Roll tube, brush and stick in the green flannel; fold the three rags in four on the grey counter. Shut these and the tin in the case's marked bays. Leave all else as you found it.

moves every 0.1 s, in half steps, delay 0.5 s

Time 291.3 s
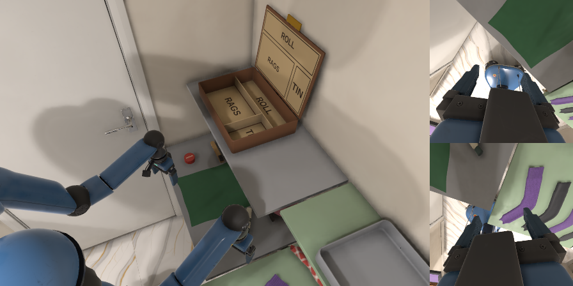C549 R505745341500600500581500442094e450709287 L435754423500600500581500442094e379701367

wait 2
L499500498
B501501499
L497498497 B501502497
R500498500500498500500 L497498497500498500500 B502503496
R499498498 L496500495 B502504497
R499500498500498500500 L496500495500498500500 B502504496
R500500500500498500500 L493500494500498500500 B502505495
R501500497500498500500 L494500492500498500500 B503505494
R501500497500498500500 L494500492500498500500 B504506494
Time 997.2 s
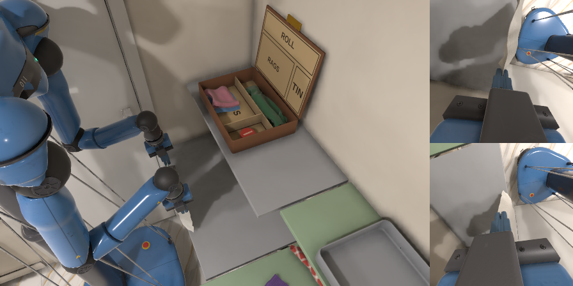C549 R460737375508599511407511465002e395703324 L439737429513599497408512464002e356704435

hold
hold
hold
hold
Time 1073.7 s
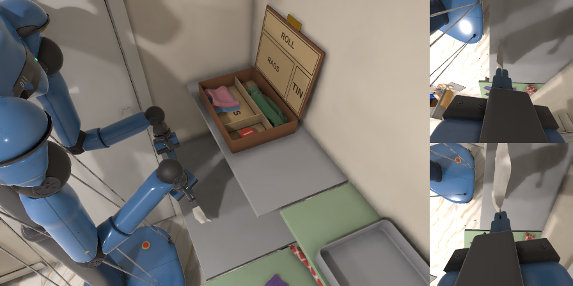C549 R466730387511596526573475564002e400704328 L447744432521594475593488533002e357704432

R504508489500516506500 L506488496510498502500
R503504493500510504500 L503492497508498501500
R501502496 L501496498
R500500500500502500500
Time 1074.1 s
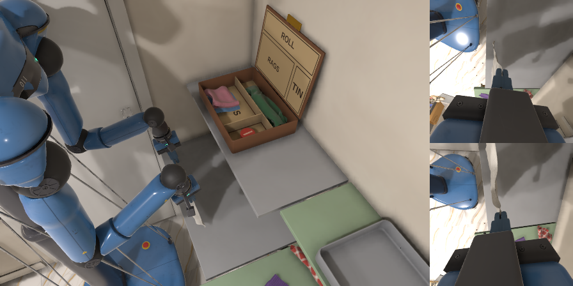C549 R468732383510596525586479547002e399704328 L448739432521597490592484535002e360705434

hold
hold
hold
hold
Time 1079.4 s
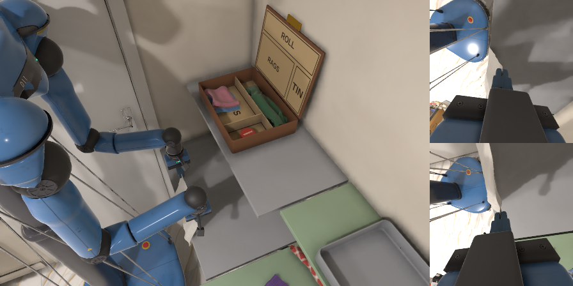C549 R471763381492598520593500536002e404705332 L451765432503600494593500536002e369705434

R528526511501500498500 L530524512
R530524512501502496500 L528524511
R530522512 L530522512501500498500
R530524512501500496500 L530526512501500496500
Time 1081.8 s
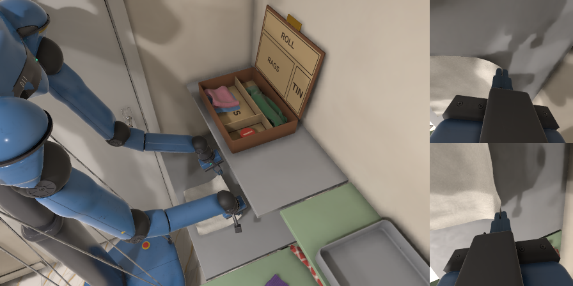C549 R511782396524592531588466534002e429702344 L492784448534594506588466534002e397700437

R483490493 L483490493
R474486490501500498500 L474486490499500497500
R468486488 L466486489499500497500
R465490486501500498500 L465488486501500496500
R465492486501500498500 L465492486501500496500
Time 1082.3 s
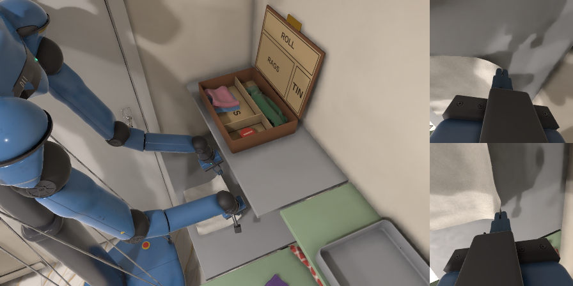C549 R511782396524592531588466534002e429702344 L491784448534594506588466534002e397700437

R466496487501500496500 L466498489501500496500
R466500489502500494500 L466500487501500496500
R464502488 L466500487501500496500
R465502486501500496500 L465502486502500494500
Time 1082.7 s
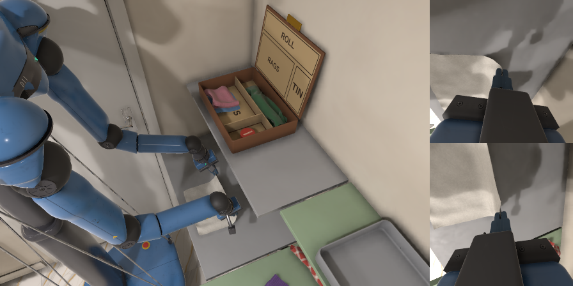C549 R505779394524592532587465534002e423704341 L485781446536593506587465534002e389703436

R465502486502500494500 L465502486502500494500
R466502487502500494500 L464504488502500494500
R466506487502500494500 L466508489502500494500
R468512490502500494500 L470512488502500494500
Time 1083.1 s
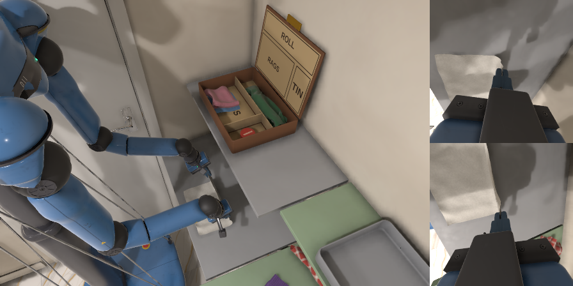C549 R497779391527591533586462533002e414705337 L478780443538592507586462533002e379704435

R468518490502500494500 L470516488502500494500
R470520488503500493500 L470520488502500494500
R470522488505500493500 L471522491502500494500
R472522489504500495500 L471522491500500494500
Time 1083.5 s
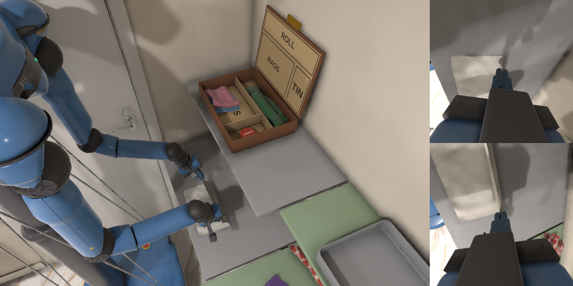C549 R489779388530589534585459533002e405705332 L470781440542590508585458533002e370705434

R474524490501500496500 L472524489500500494500
R476526491500500496500 L476526491501500496500
R475526492501500496500 L476528491501500496500
R476528491501500496500 L476528491501500496500
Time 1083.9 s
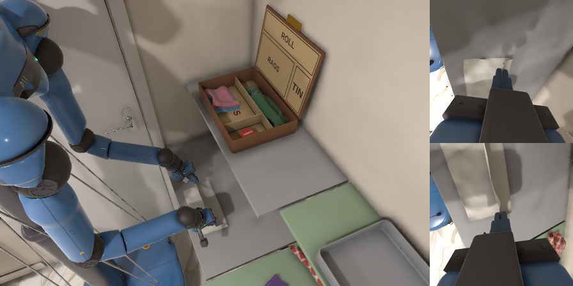C549 R483784385535587535583454532002e398704328 L463785438545589510583454532002e362705435

R478522491502500494500 L478522491502500494500
R479516492503500493500 L479516492503500493500
R483510493503500493500 L483510493503500493500
R487506495502500494500 L489506496502500494500
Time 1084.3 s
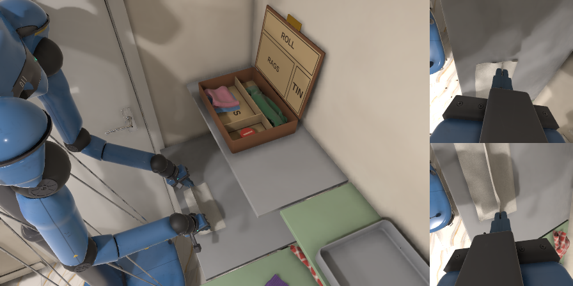C549 R477789383537585537581451532002e394703325 L457791435549587511581451532002e358704435

L496502499
hold
hold
R500500500
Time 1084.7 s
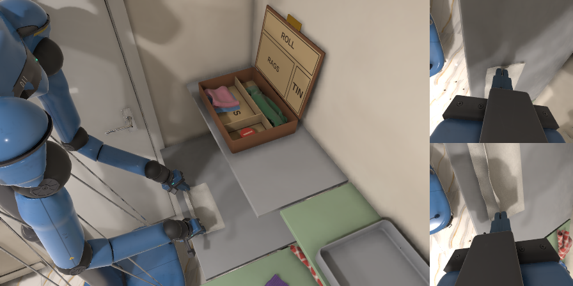C549 R472794382541583538579447531002e391703323 L453795434552584512579447531002e355704436

R500500500500500500520 L500498500500500500520
hold
hold
hold
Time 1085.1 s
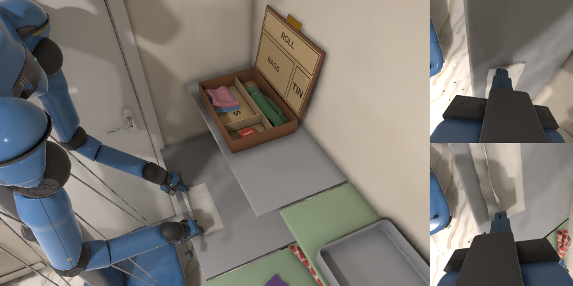C549 R471794381542582539578446530002e390702322 L452796433554583513578445530002e354704437

hold
hold
hold
hold
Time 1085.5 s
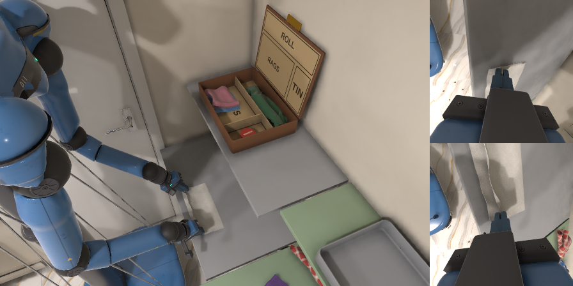C549 R471794381542582539578446530002e390702322 L452796433554583513578445530012e354704437

R489498496 L489498496
R478494491 L477496493
R468488488499500502500 L467490491501500503500
R465482486499500504503 L464484488500502504503
R467476485497498507500 L468476488501506509500
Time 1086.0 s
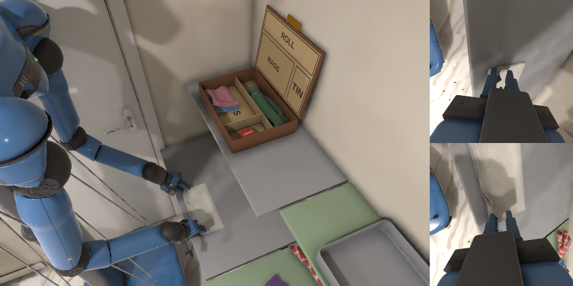C549 R471794381542582539578446530022e390702322 L452796433554583513578445530022e354704437

R477472487496500509500 L476472491502510511505
R492476488496500509500 L487474495504518512500
R502482488498500510500 L498476499506524513500
R510484487499500508500 L504476501508526514500
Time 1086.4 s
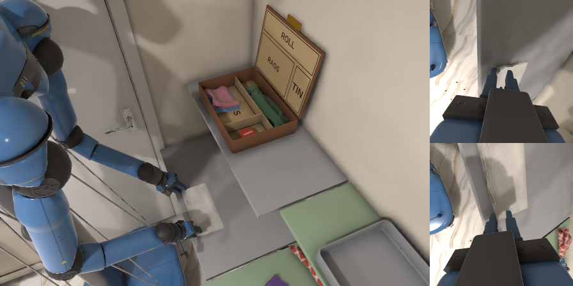C549 R466792379541583538579447530022e386701319 L446794432553584513579446530022e350703438

R511484483499498508503 L504476500508528514504
R510484480499498508500 L504478500508528514500
R511486478499500508500 L506480502508528514500
R511488478498500510500 L507484503508526514500
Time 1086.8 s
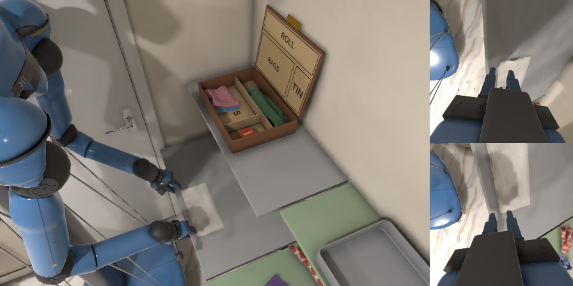C549 R462787376536586536582453532025e381699316 L442788430547588510586452520027e345702440

R512488479498498510500 L507486503508526512504
R512490481496498509500 L507492503508528512500
R511490483497500507503 L507496503506528513500
R511488483500500506500 L508498501505528510500
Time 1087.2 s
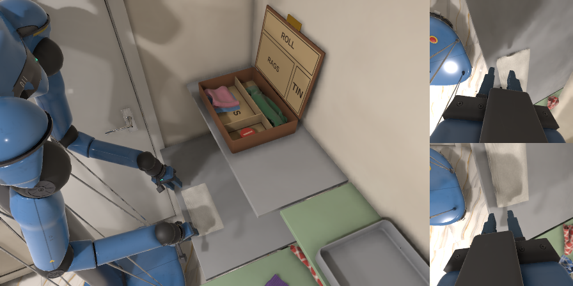C549 R464784372530588536585458533028e380699321 L443783430539592506592461499031e345702438

R508488484500500506500 L507500503503530508500
R508488486498500506500 L510500502503530508500
R508488486498500506500 L510500502503528510504
R508490484498500506500 L510500502501528509500
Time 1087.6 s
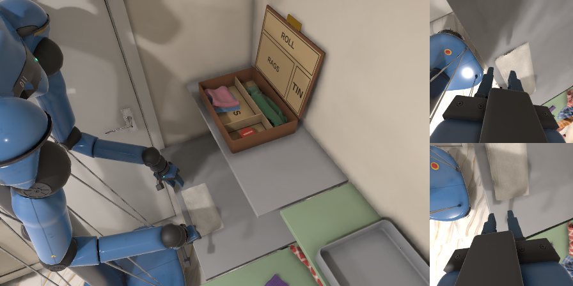C549 R466781368523591535587465534028e381700325 L444781431531595504593471477035e349703437

R510490485498500506500 L512500502502530507505
R510490487500500506500 L512502502503530508500
R507490488500500506500 L514502503503530510506
R507488488498500506500 L514502503503530510500
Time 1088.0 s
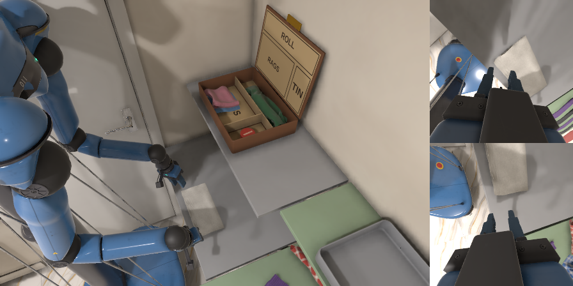C549 R468779364519592534589469534031e382701328 L446781431525597500587478456035e354704435

R510490487498500506500 L514502503502530507505
R508492486 L514502503502530507500
R507492488500498506500 L514502503503528510500
R509490488 L518502503503528510500
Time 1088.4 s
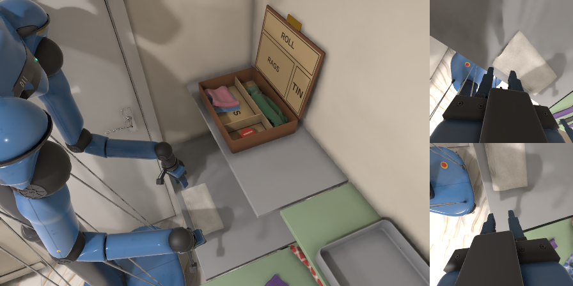C549 R470776361515593534590473535031e385702330 L449781432518598497576484437035e359705434

R508492490498500506500 L518504505502530507500
R505494491498500506500 L516504504502526507500
R505494491499500504500 L514504503502522507500
R503496493499500502500 L510502502502518505500
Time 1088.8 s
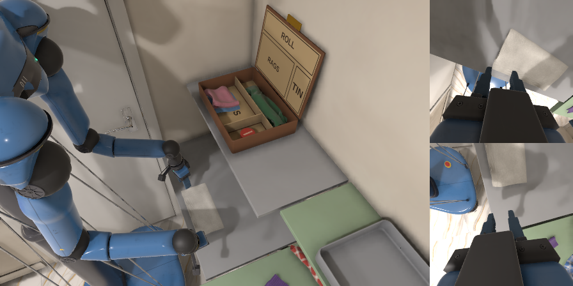C549 R472774358511594533591477535031e387703332 L452782432511599495560489421042e367705434

R501496496499500502500 L506502502501512503500
R501498498
hold
L500500500500500500500
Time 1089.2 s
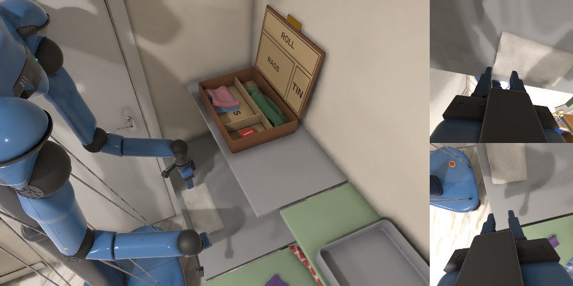C549 R474773356507594532591481536031e391703333 L456783433504600495543494410042e375705434

hold
L500502500
L502508501
L506516502
L507528503500498500500
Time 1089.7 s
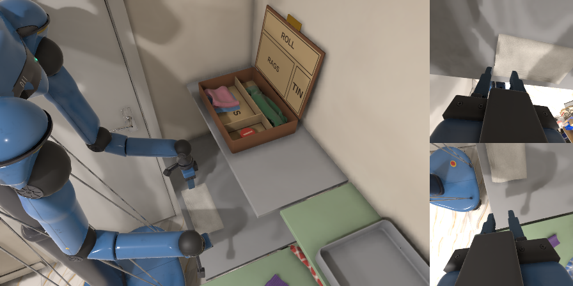C549 R474772355506595532592482536031e392704333 L457783434502600495536495407042e378704435

L509534504
L507536503
L506538502500498500500
L504534501
L502528501
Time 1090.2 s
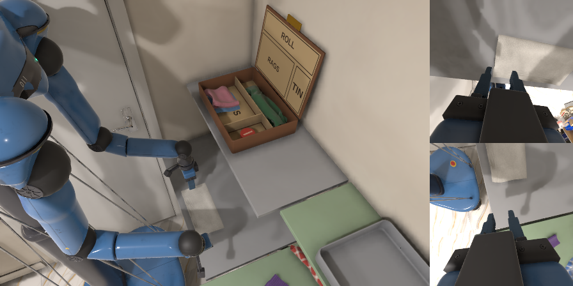C549 R474772355506595532592482536031e392704333 L458785434502600495536495407042e380704435

L502520501
L500514500
L500508500
hold
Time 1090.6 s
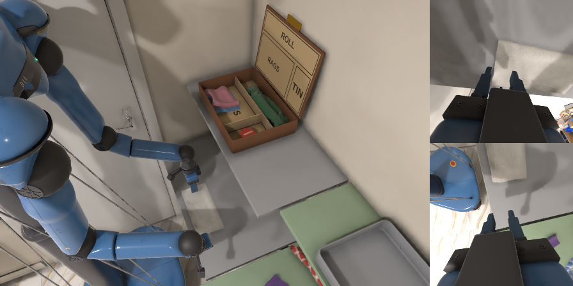C549 R474772355506595532592482536031e392704333 L459794434502600495537495407042e385704435

hold
hold
hold
L500502500
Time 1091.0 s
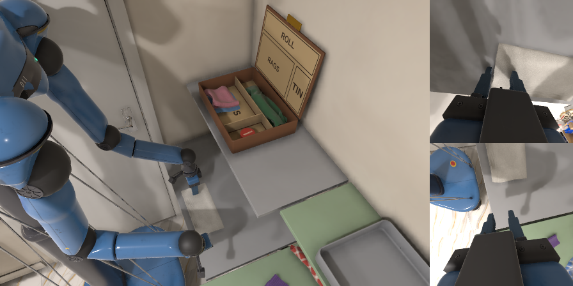C549 R474772355506595532592482536031e392704333 L460799435502600495538495408042e388703435

hold
hold
L501502498
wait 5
L500504500
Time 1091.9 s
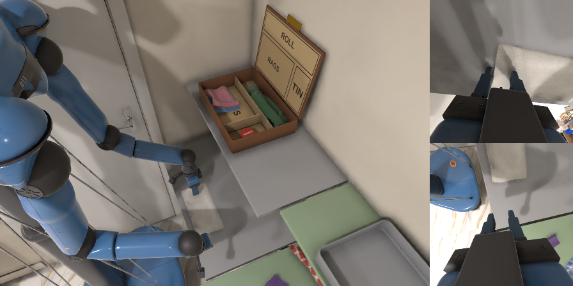C549 R474772355506595532592482536031e392704333 L460799435502600495538495408043e388703435

hold
L501502498500500500495
L501502496
L503502493498500499489
L504502491
L504502491498500499493
L503502493
L503502493498500499494
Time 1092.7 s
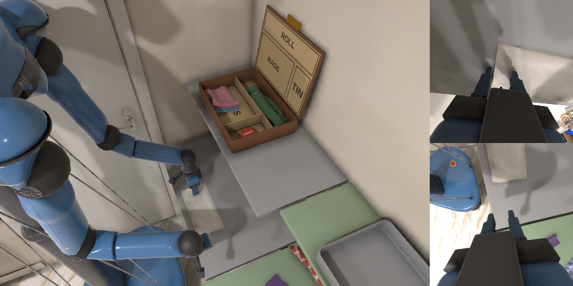C549 R474772355506595532592482536031e392704333 L460799435502600496538496408043e388703435

L503502493
L502502494500500500495
L502504494
L503504493500500500493
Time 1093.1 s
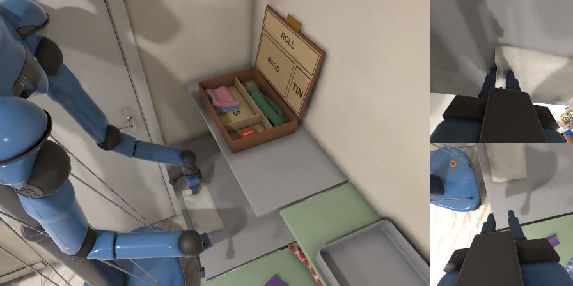C549 R474772355506595531592482536031e392704333 L460799433502600496538496408026e389703435

L502504490500500500493
L501504492
hold
hold
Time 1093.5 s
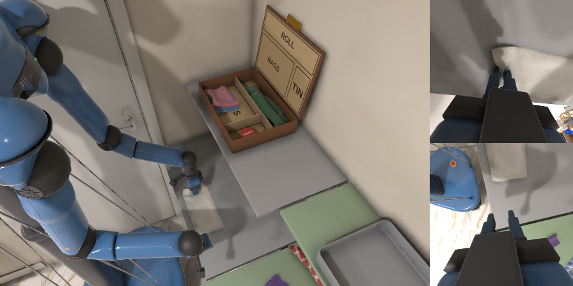C549 R474772355506595532592482536031e392704333 L461799432502600495538495408015e389703434

hold
L500500500
hold
L500500500500500500495
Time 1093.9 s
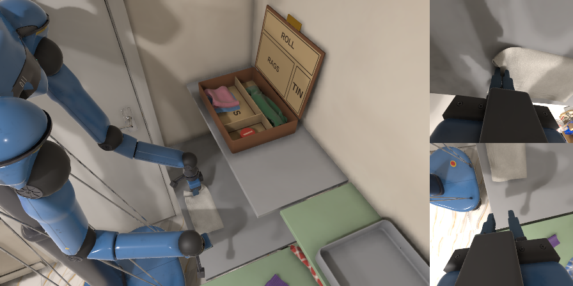C549 R474772355506595532592482536031e392704333 L462799430502600496538495408007e390702434

hold
hold
hold
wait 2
L500500500500500500510
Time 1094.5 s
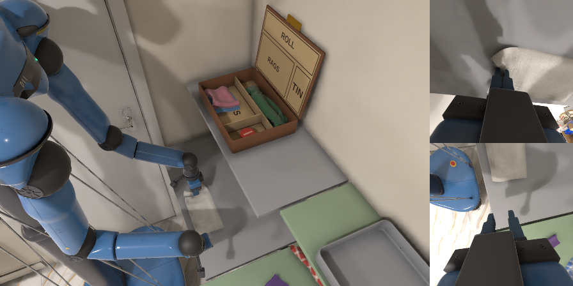C549 R474772355506595532592482536031e392704333 L462799430502600495538495408005e390702434

L500500500500500500504
L500500500500500500495
hold
hold
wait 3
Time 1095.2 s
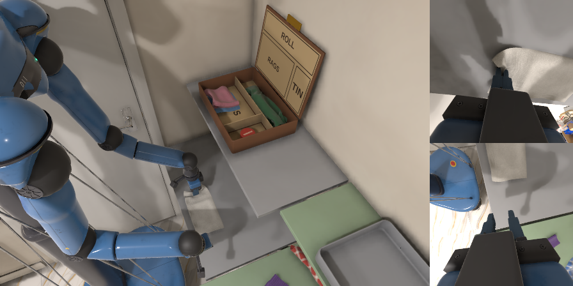C549 R474772355506595532592482536031e392704333 L462799430502600495538495408003e390702434

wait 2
L498496499
L499490497500502500500
L500482496499504502500
L500476496
L500474496500502500500
L502474494
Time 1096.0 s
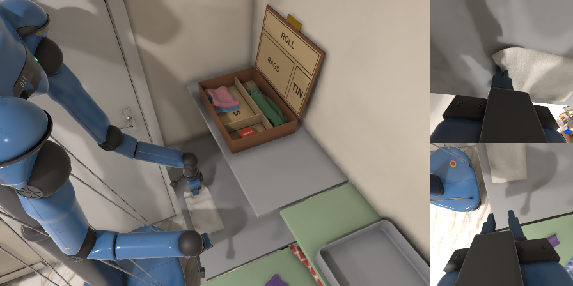C549 R474772355506595532592482536031e392704333 L462799430502600495538495408003e390702434

L503474493502500501500
L503474493
L503478493502500501500
L502482494
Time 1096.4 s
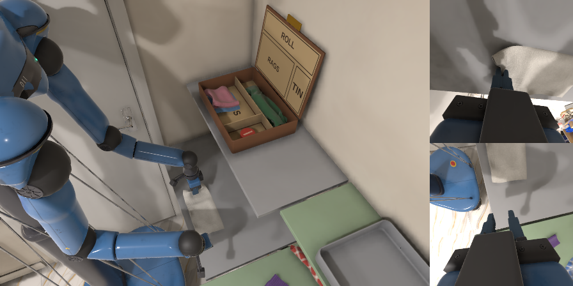C549 R474772355506595532592482536031e392704333 L462796429501600495536495407003e388703434

L502486494
L501488496
L501494498
hold
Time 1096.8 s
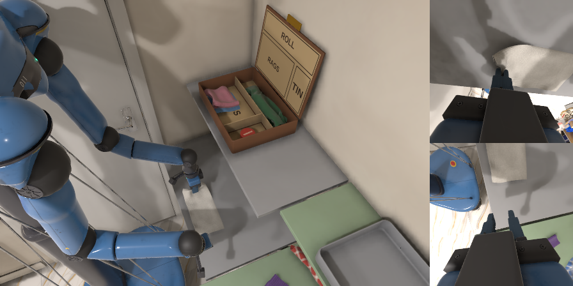C549 R474772355506595532592482536031e392704333 L462790428501600496536496407003e386703434

hold
L503486499502504501500
L504470495503510499500
L503456493503516499500
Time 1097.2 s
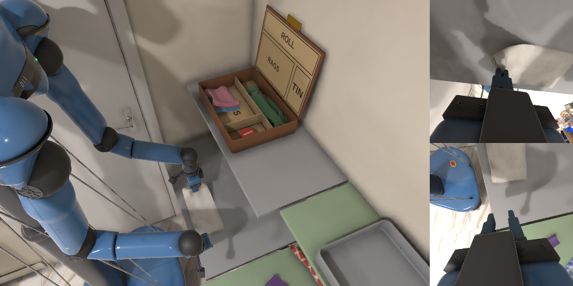C549 R474772355506595532592482536031e392704333 L463786427501600496536496407003e386703433

L502450494504518500500
L504448495504518500500
L504450495504520500500
L505454498504520500500
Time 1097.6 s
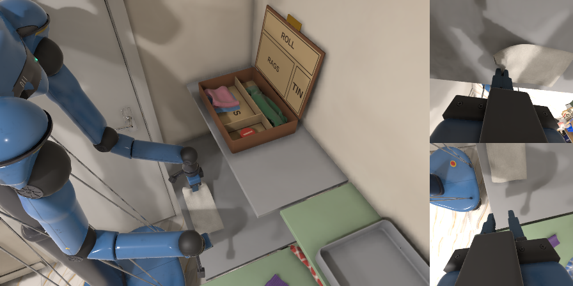C549 R474772355506595532592482536031e392704333 L463784426501600497534497406003e386703433

L504458500503520499500
L504462501503522497500
L501466503505524498500
L500468504505524498500
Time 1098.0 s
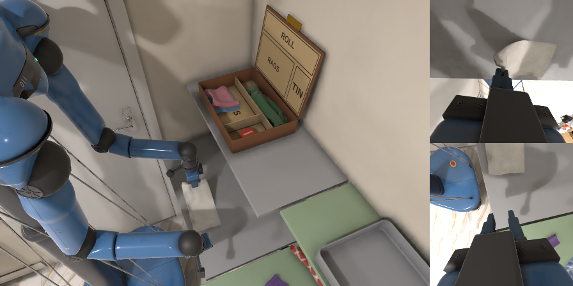C549 R474772355506595532592482536031e392704333 L464773425502600500521499402003e384704433

L502468507503526497500
L503470510503526499500
L503470510503526499500
L502472511503526497500
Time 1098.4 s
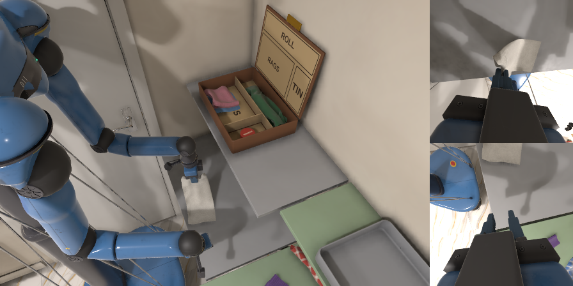C549 R474772355506595532592482536031e392704333 L465764425504600502504502400003e383704433

L499474513503526497500
L499476513503526497500
L499478513505526498500
L499478513505526498500
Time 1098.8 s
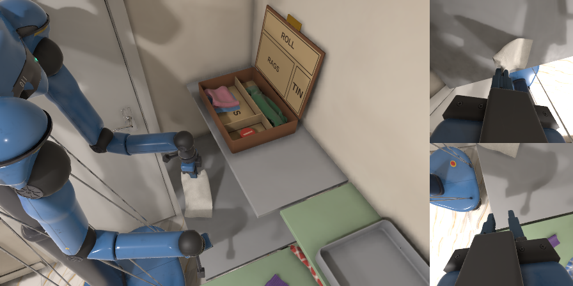C549 R474772355506595532592482536031e392704333 L465757427506600504485504401003e382704433

L500480511503524497500
L500482511503524497500
L500484511503526497500
L500484511505526498500
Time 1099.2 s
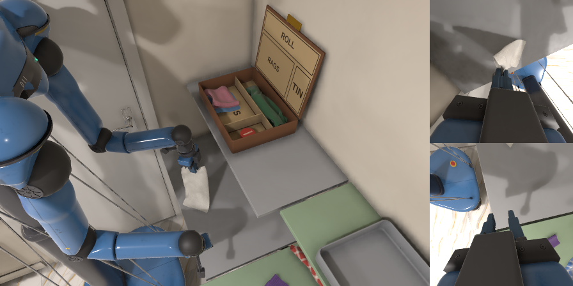C549 R474772355506595532592482536031e392704333 L465752429509599505466507406003e381704433

L501484509505526498500
L501486509504526500500
L501488509506526500500
L501488509507526498500
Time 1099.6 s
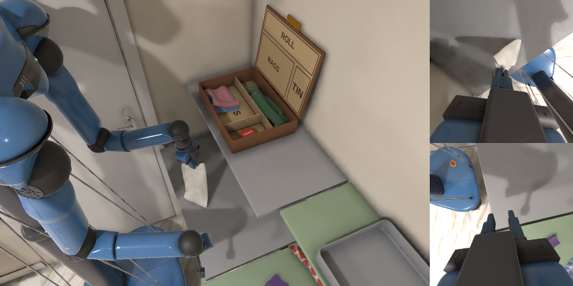C549 R474772355506595532592482536031e392704333 L465747432512599506448511415003e380704434

L501488509505526498500
L500488511505524498500
L498490510505524498500
L499492508507526498500
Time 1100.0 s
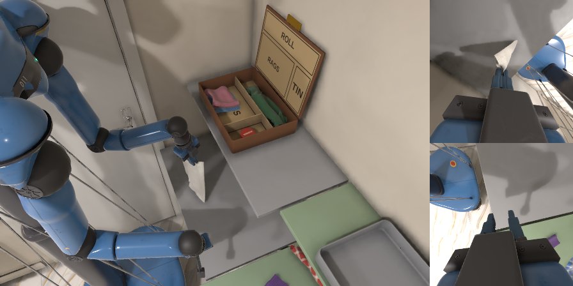C549 R474772355506595532592482536031e392704333 L465744434514599506433514427003e379704434

L501492509507526498500
L502492507505524498500
L500494506503520499500
L500496504503514499500
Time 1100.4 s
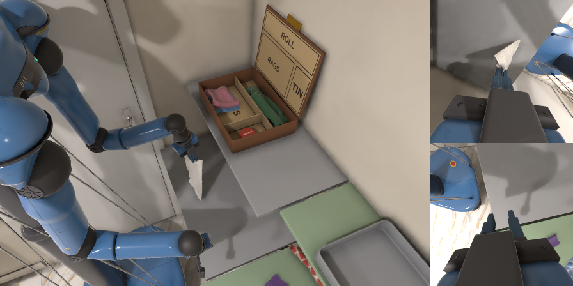C549 R474772355506595532592482536031e392704333 L466742436517598508420518442003e378705434

L501498503503510499500
hold
hold
hold
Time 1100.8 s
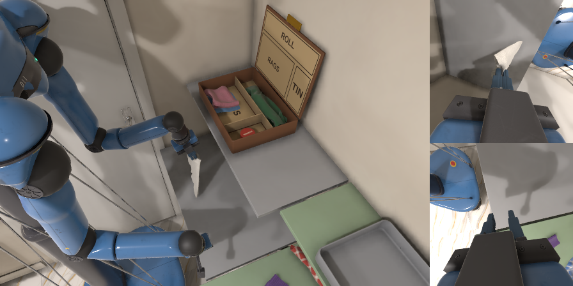C549 R474772355506595532592482536031e392704333 L465740438520598508411522459003e377705434

hold
hold
hold
hold
